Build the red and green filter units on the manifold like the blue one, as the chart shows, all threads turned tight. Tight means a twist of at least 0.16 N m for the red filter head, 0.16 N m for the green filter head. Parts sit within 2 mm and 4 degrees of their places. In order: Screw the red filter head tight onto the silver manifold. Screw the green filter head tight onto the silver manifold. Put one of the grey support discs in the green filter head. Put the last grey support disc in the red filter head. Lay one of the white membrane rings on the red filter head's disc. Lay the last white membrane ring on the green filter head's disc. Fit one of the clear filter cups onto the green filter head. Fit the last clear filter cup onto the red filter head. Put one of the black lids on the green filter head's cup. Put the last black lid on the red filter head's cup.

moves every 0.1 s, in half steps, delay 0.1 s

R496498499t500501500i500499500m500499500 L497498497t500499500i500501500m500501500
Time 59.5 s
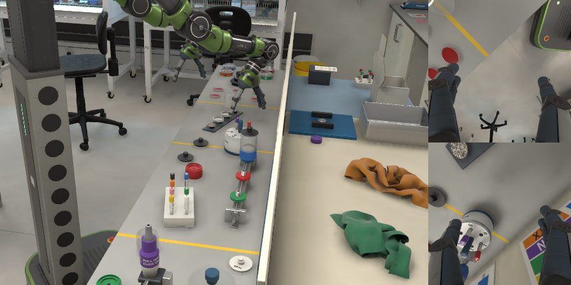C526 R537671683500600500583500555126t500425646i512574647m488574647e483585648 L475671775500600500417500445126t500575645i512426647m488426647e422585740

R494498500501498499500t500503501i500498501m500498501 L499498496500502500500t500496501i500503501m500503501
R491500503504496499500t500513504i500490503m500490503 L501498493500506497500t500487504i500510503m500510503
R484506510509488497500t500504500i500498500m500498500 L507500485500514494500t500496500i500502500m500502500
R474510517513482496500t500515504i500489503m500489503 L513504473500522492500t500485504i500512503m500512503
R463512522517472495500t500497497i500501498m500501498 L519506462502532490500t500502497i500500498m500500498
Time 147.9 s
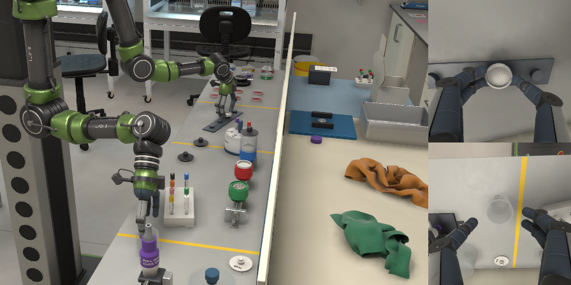C526 R465678500500600500509500600074t500454646i512545647m488544647e388632553 L518694729500600500561500579040t500529645i512472647m488471646e433629671

L499494499
L499482499
L497462497500502500500
L497434494500506500500
L496410484500512500500
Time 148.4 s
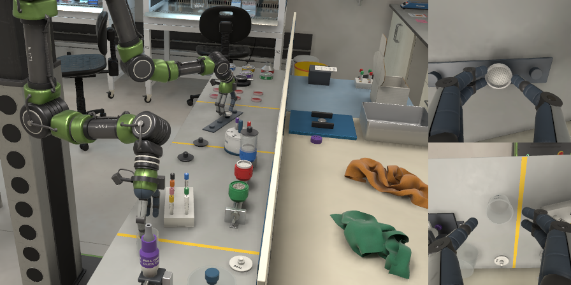C526 R465678500500600500509500600074t500454646i512545647m488544647e388632553 L518692729500600500561500579039t500528645i512472647m488472646e433629671

L493390467500516500500
L488388442500518500500
L482398414499520501500
L478418392499520501500
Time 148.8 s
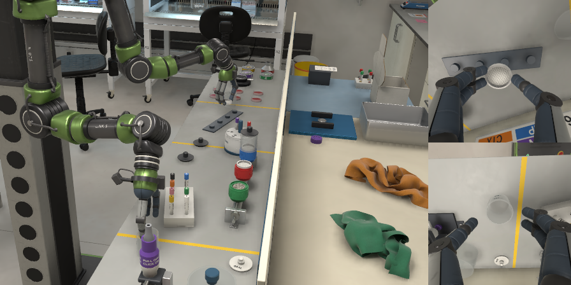C526 R465678500500600500509500600074t500454646i512545647m488544647e388632553 L518677725501600500567499574039t500528645i512472647m488472646e431630669

L476442375499520501500
L475462365499520501500
L473476361499520501500
L476484361499520501500
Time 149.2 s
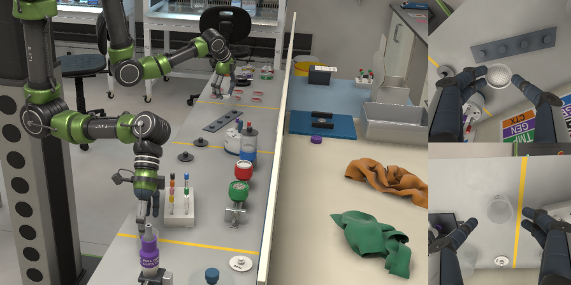C526 R465678500500600500509500600074t500454646i512545647m488544647e388632553 L514666706500600500575500566039t500528645i512472647m488472646e423631663

L479486358500522500500
L482488358499522499500
L484488358497520500500
L487488358497520500500
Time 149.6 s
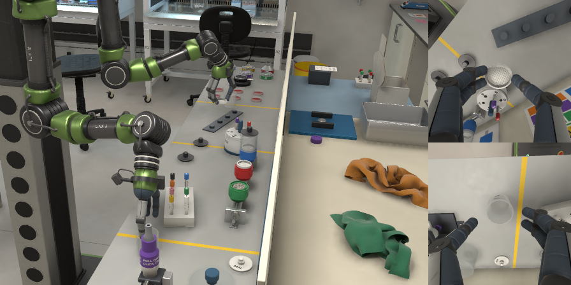C526 R465678500500600500509500600074t500454646i512545647m488544647e388632553 L511663683500600501582500557039t500528645i512472647m488472646e415632659

L490488358499520501500
L493488358499520501500
L496488359499520501500
L500486357497520500500
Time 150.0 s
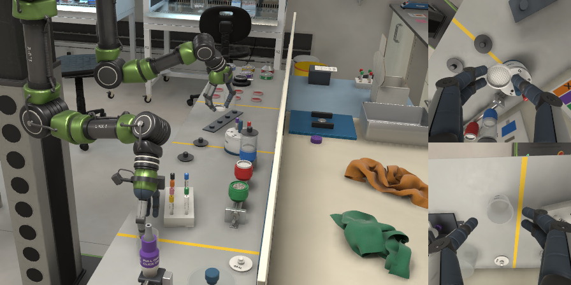C526 R465678500500600500509500600074t500454646i512545647m488544647e388632553 L509661660500600501588500547039t500528645i512472647m488472646e412632659

L503486357499520499500
L504486359497520500500
L506488357497520500500
L507488359497520500500
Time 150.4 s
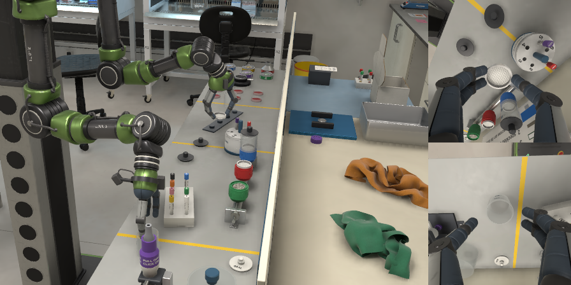C526 R465678500500600500509500600074t500454646i512545647m488544647e388632553 L510659637500600501593500537039t500528645i512472647m488472646e417632658

L510488359499522501500
L513486359499522501500
L516486359500520500500
L517486360499520499500
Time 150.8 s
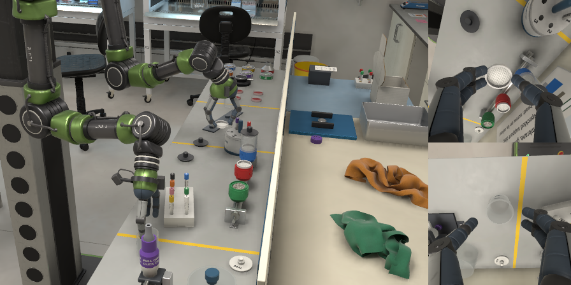C526 R465678500500600500509500600074t500454646i512545647m488544647e388632553 L512658614499600501597500526039t500528645i512472647m488472646e426631651

L520486360499520499500
L521486362497520500500
L523486360497520500500
L525486360497520500500
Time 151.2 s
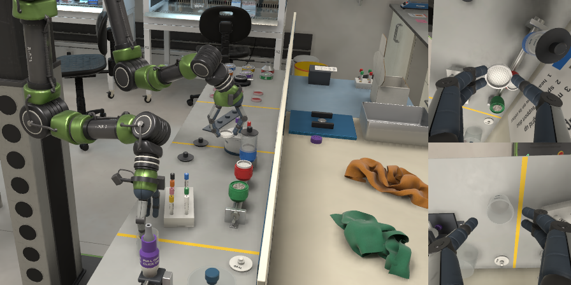C526 R465678499500600500509500600074t500454646i512545647m488544647e388632553 L515656591500600501599500515039t500528645i512472647m488472646e435627640

L527486362499520499500
L528486363499520499500
L531488366499520499500
L528498377497520500500
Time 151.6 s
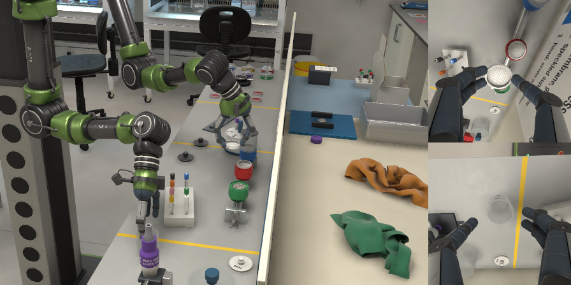C526 R465678499500600500509500600074t500454646i512545647m488544647e388632553 L520654568500600501600500504039t500528645i512472647m488472646e444621627

L525516397497518500500
L516530428497514500500
L509536458499510499500
L503528483
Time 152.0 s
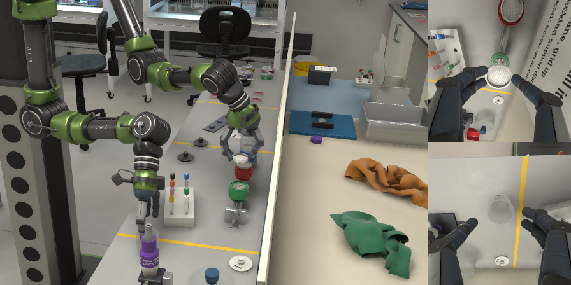C526 R465678499500600500509500600074t500454646i512545647m488544647e388632553 L524656549499600500600501493039t500528645i512472647m488472646e451612615

L500518497
L499506501
hold
hold
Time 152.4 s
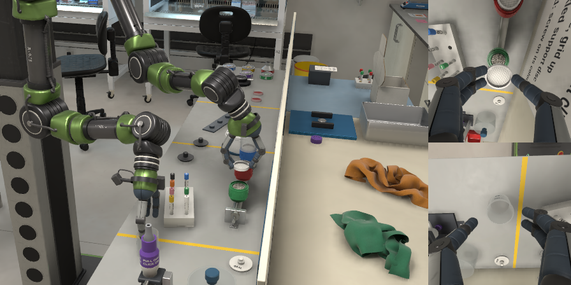C526 R465678499500600500509500600074t500454646i512545647m488544647e388632553 L525659547500600500600500491039t500528645i512472647m488472646e452611614

hold
hold
L499498504
hold
L500498506
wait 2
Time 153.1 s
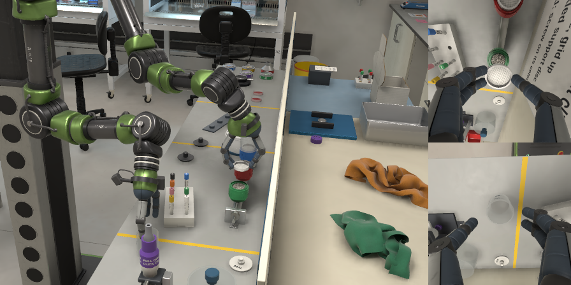C526 R465678499500600500509500600074t500454646i512545647m488544647e388632553 L525659547500600500600500491039t500528645i512472647m488472646e451611614

hold
L497510506
L494522508
L493548510
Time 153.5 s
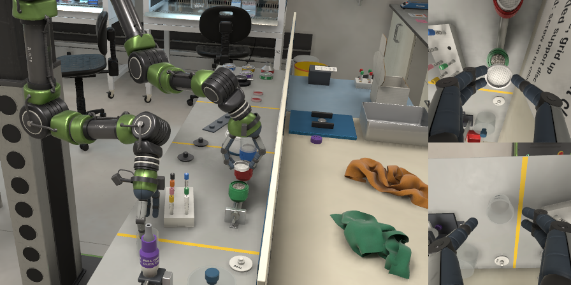C526 R465678499500600500509500600074t500454646i512545647m488544647e388632553 L525660547500600500600500491039t500528645i512472647m488472646e451611614

L494564511
L494568508
L497558506
L497542503
